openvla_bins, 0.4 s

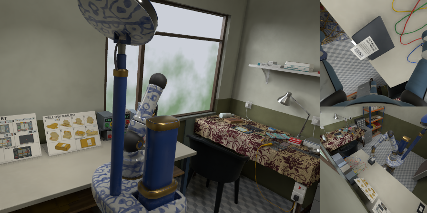R -112 246 1640, -18 92 35, 38 -26 89, 142, tips 0 -106 129, 92 53 131, -92 53 131. Base. Camera 818, 9 -96 -26

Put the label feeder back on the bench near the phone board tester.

121 155 139 127 123 126 255 128 134 132 122 125 133 135 124 133 128 128 128
